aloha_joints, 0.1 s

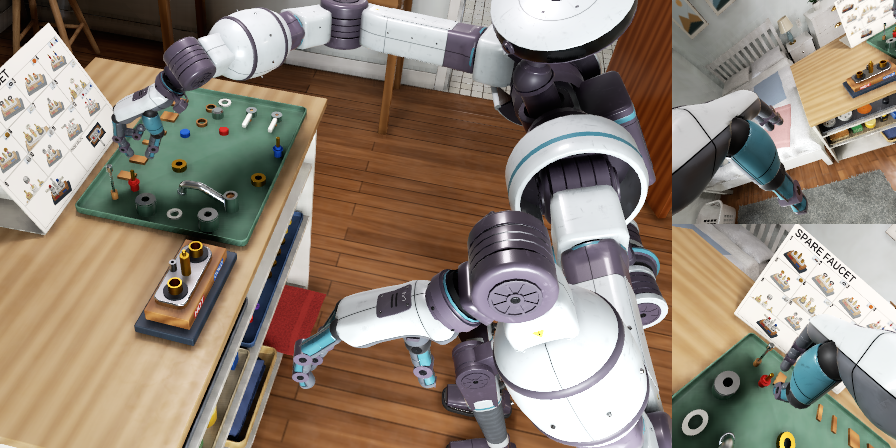R joints 119 27 -82 79 54 -71 54, 954 -46 956, 5 0 -100, 100 2 5, 10, tips 21 37 153, 23 80 155, 8 54 93. L joints 15 78 72 104 87 -108 3, 451 679 1229, 1 0 -100, -100 0 -1, 119, tips 21 14 152, 30 -130 154, 6 -130 154. Torso joints 353. Camera 505 1171 1927, 0 -73 -68, -100 -6 6
[0.267, 1.359, 1.251, 1.821, 1.522, -1.876, 0.054, 1.00, 0.021, 0.014, 0.152, 0.030, -0.130, 0.154, 0.006, -0.130, 0.154, 2.074, 0.463, -1.429, 1.378, 0.940, -1.239, 0.948, 0.08, 0.021, 0.037, 0.153, 0.023, 0.080, 0.155, 0.008, 0.054, 0.093, 0.353]

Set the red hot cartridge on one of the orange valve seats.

[0.267, 1.359, 1.251, 1.820, 1.522, -1.877, 0.054, 1.00, 0.021, 0.014, 0.152, 0.030, -0.130, 0.154, 0.006, -0.130, 0.154, 2.062, 0.473, -1.425, 1.358, 0.933, -1.213, 0.927, 0.09, 0.021, 0.036, 0.153, 0.023, 0.080, 0.155, 0.008, 0.054, 0.093, 0.353]
